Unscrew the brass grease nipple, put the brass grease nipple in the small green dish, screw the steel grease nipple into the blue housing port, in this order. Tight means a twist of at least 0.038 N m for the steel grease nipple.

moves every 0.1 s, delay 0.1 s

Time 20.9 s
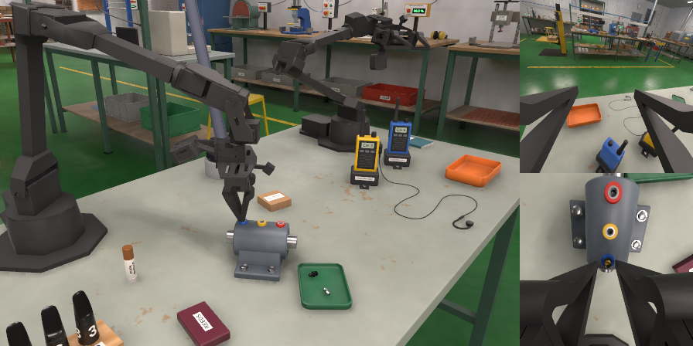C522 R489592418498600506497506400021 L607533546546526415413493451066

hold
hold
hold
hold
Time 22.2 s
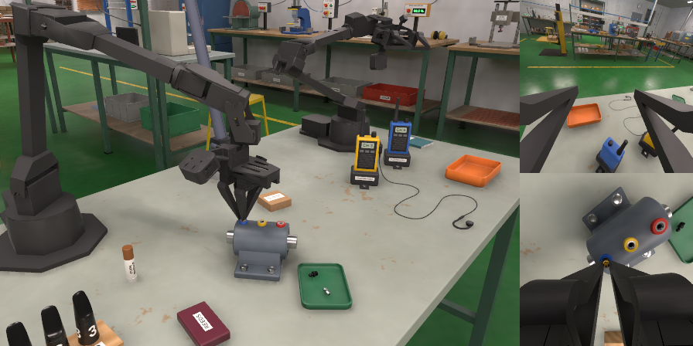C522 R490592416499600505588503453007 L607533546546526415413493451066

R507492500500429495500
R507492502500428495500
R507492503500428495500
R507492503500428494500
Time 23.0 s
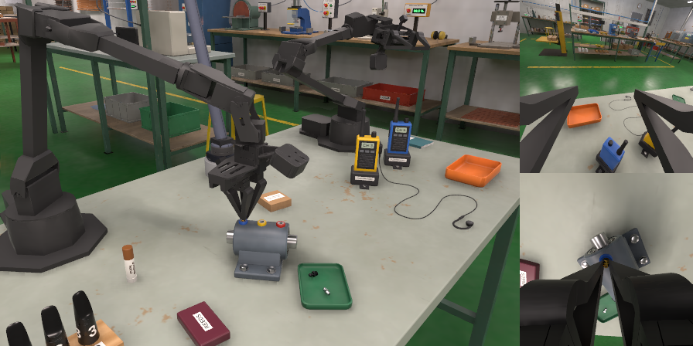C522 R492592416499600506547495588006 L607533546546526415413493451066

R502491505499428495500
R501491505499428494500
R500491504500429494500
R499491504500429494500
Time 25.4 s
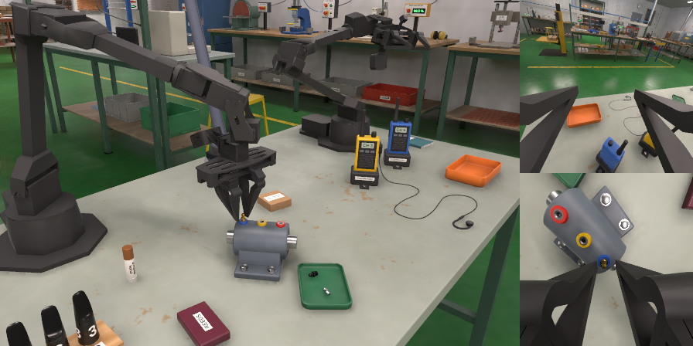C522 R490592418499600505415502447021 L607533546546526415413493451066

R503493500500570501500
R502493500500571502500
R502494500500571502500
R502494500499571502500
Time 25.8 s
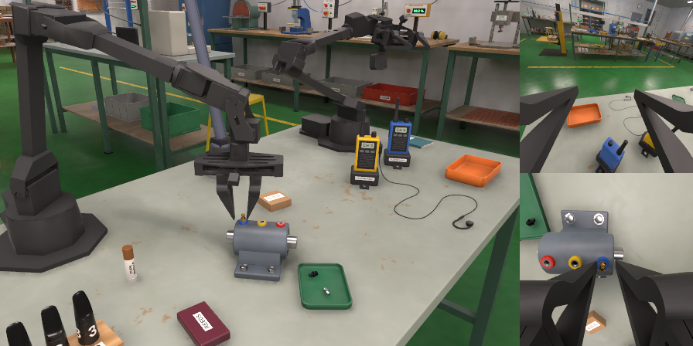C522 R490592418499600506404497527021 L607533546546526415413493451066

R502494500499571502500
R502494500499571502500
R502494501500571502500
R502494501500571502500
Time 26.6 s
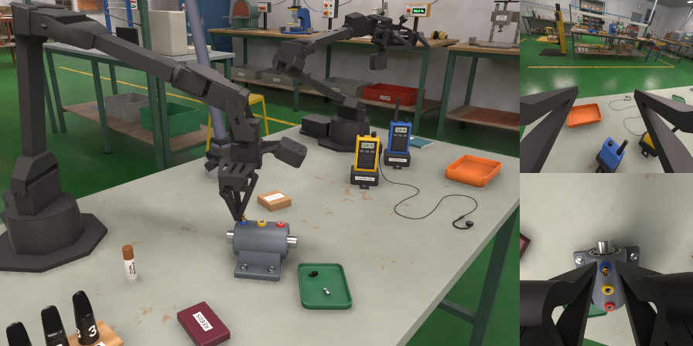C522 R490592418499600506538495592021 L607533546546526415413493451066

R502494500499571502500
R502494500499571502500
R502494500499571502500
R502493500500571502500
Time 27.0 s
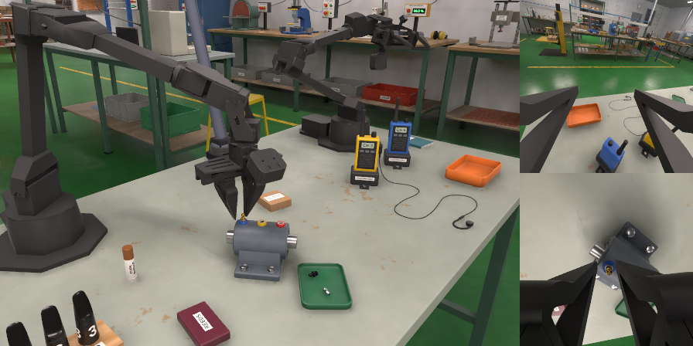C522 R490592418499600505595499532021 L607533546546526415413493451066

R502493500500571502500
R502493500500571502500
R502493500499571502500
R502493499499571502500
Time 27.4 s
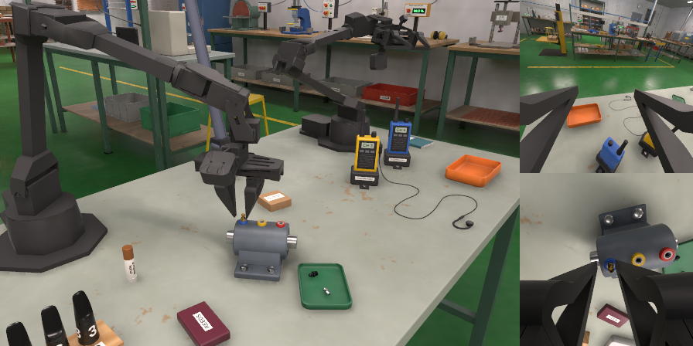C522 R490592418499600506587504451021 L607533546546526415413493451066

R502493500499571502500
R503493500499570501500
R503493500499562501500
R503493500500550500500
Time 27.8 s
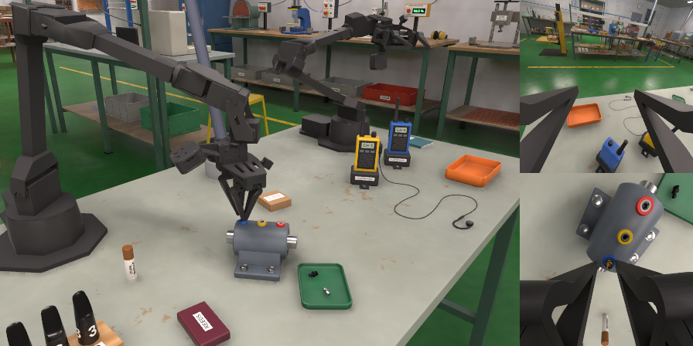C522 R489592417499600505524505403021 L607533546546526415413493451066

R503493501500532499500
hold
hold
hold
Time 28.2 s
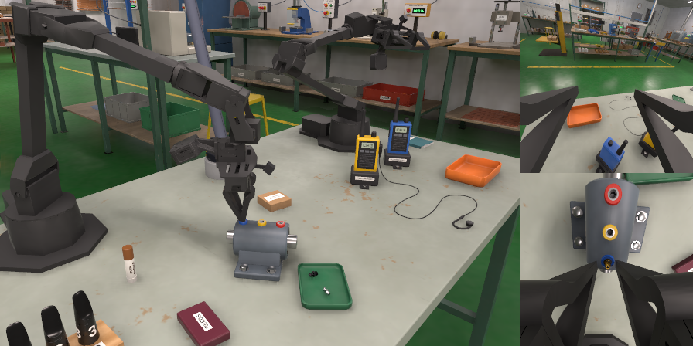C522 R490592418499600505497505400021 L607533546546526415413493451066

R502493500500501498479
hold
hold
hold
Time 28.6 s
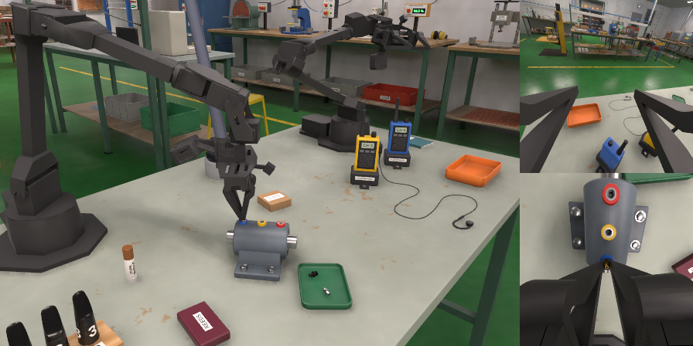C522 R490592417499600505496505400006 L607533546546526415413493451066

hold
hold
R503493501500492497500
R504492499500478497500
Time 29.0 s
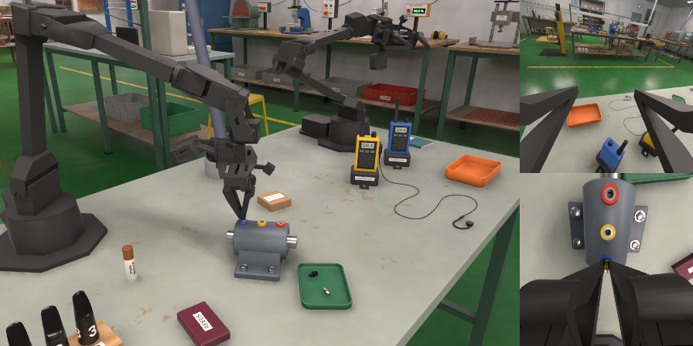C522 R490592417499600505497505400006 L607533546546526415413493451066

R504492498500460496500
R505492497500445495500
R505492497500435494500
R506492497500431494500
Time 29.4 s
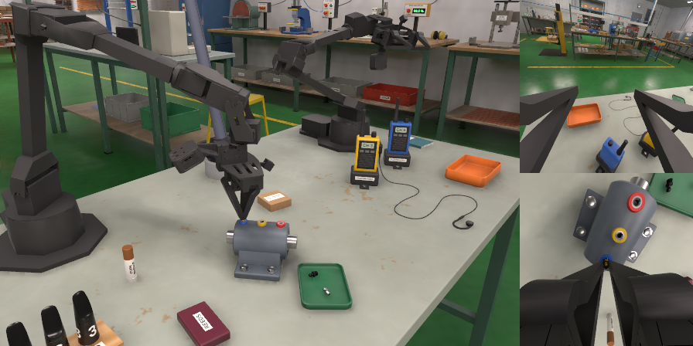C522 R490592417499600505552505415006 L607533546546526415413493451066

R507492497500430494500
R507492498500430494500
R508492499500429494500
R508492501500429494500
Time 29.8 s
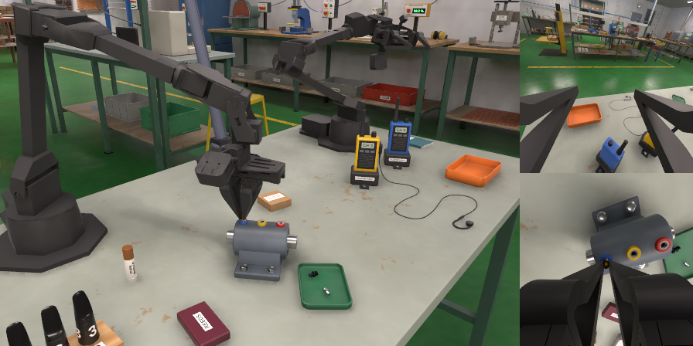C522 R491592416499600505598502481006 L607533546546526415413493451066

R508492502500429494500
R507492502500429494500
R507492503499428494500
R506492503499428494500
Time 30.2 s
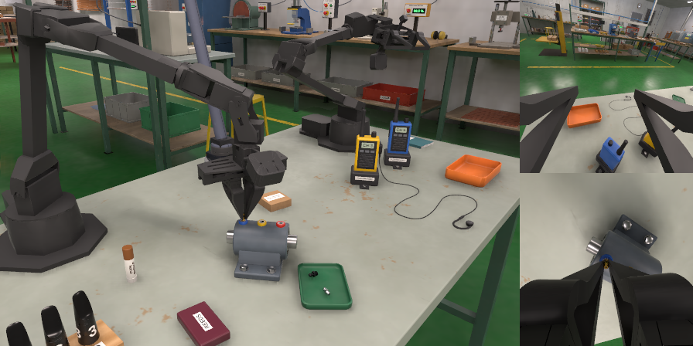C522 R491592416499600506580497560006 L607533546546526415413493451066

R506492503499428494500
R505492503499428495500
R504492503499428495500
R503491503499428495500
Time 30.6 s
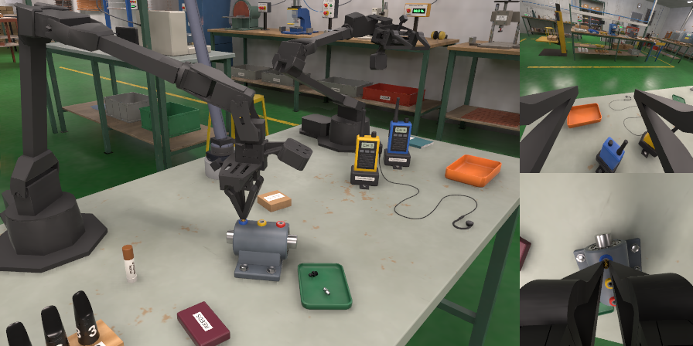C522 R492592417499600505508495600006 L607533546546526415413493451066

R501491503499428494500
R501491503499429494500
R500491502500429494500
R500491502500429494500
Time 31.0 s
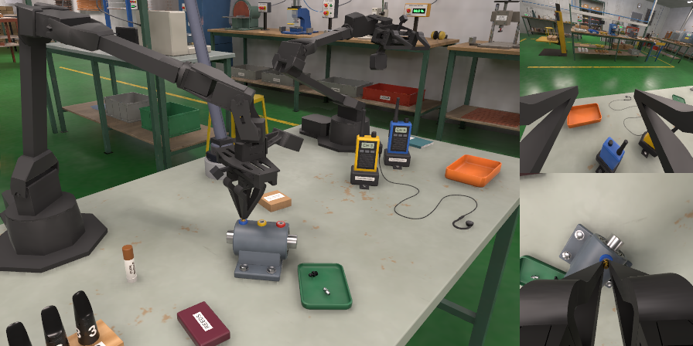C522 R492592418499600505431495572006 L607533546546526415413493451066

R500491501499429494500
R499491500499429493500
R499491499499429493500
R499491499499429493500
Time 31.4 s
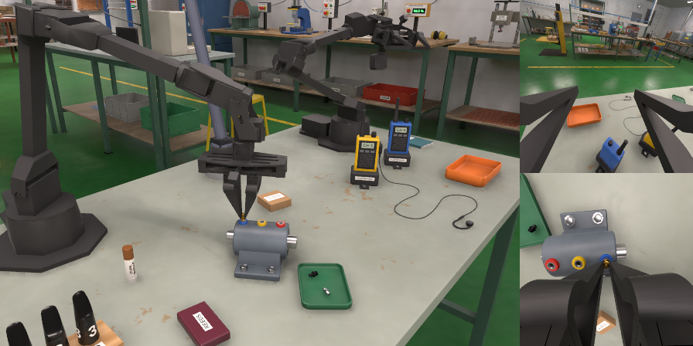C522 R491592418499600505400499496006 L607533546546526415413493451066

R499491498500430494500
R500491498500430494500
R500491497500435494500
R501491497500443494500
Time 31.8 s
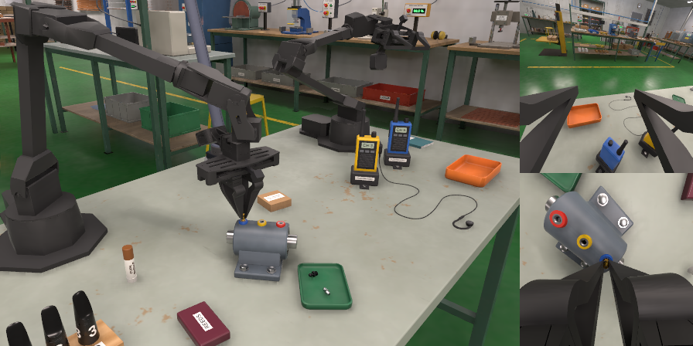C522 R490592418498600505435503424006 L607533546546526415413493451066

R501491498500459494500
R501491498500477495500
R502491499
hold
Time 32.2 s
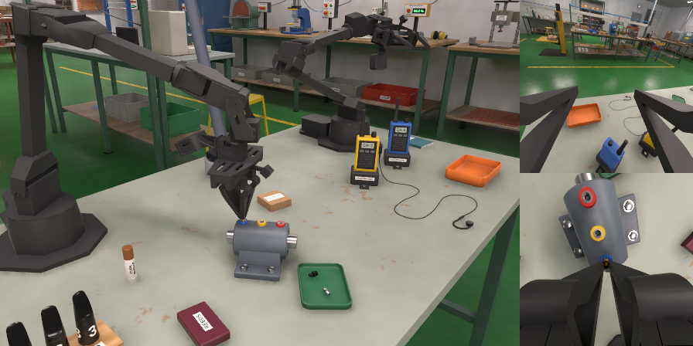C522 R490592418499600505467505406006 L607533546546526415413493451066

hold
R503491499500513498515
R503492499500527499500
R504492498500544500500
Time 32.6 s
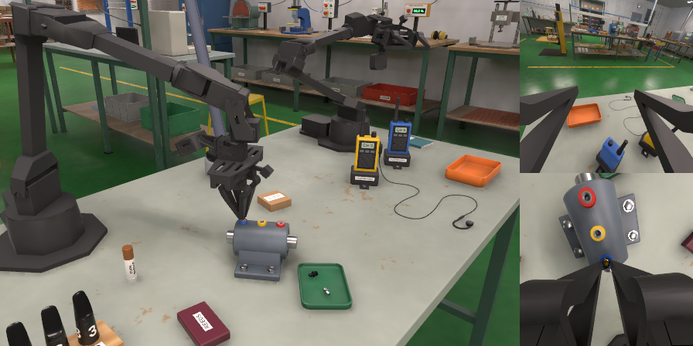C522 R490592418499600506460505408015 L607533546546526415413493451066

R505492498500555501500
R506493498500562501500
R507493497499565501500
R507493497499565501500
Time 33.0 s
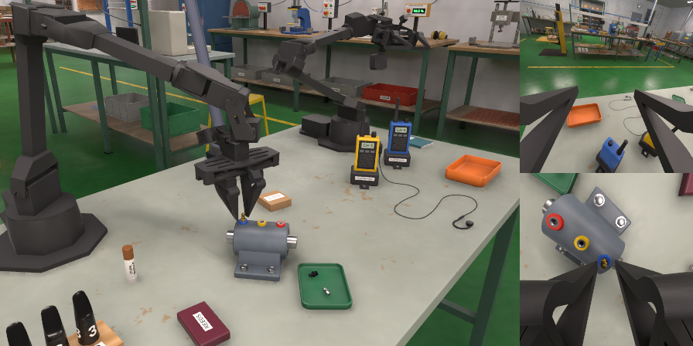C522 R490592418499600506409501458021 L607533546546526415413493451066

R508493496499565501500
R507493497500565501500
R507494497500565501500
R507494497500565501500
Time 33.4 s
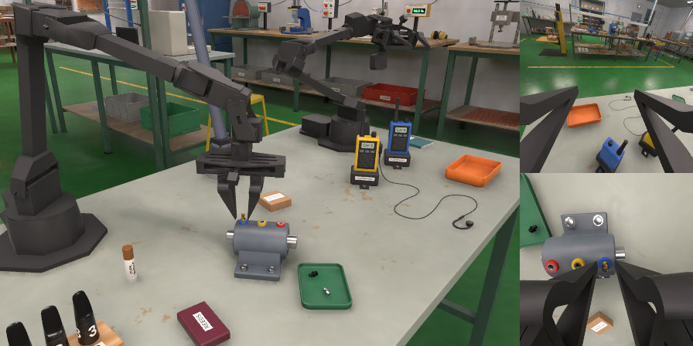C522 R491592417499600506406497533021 L607533546546526415413493451066

R507494497500565501500
R507493497500565501500
R507493497500566501500
R506493497500565501500
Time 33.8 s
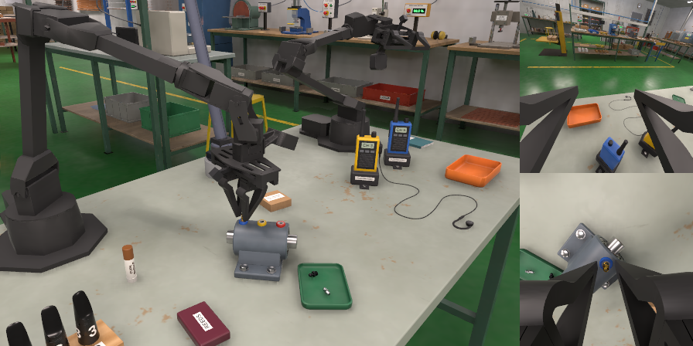C522 R491592417499600506455495589021 L607533546546526415413493451066

R505493497499564501500
R505493497499557501500
R505493497499547500500
R505493497500529499500
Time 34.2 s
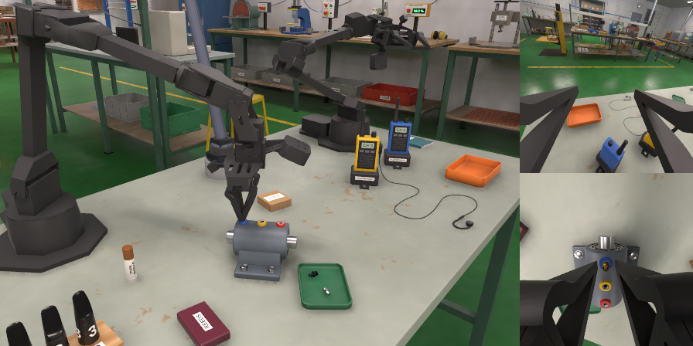C522 R491592417499600505521495598021 L607533546546526415413493451066

R505493498500515498500
hold
hold
R505493497500501498479
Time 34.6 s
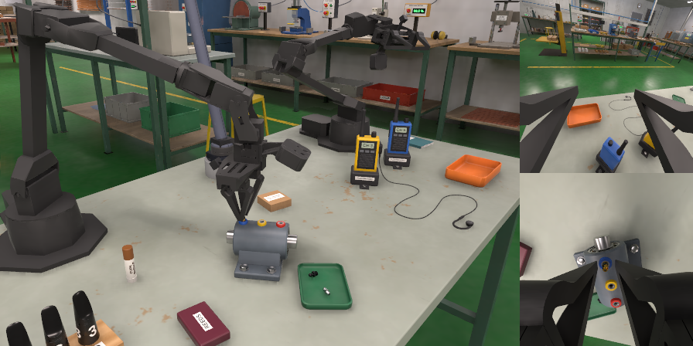C522 R491592417499600505533495594021 L607533546546526415413493451066

hold
hold
hold
hold
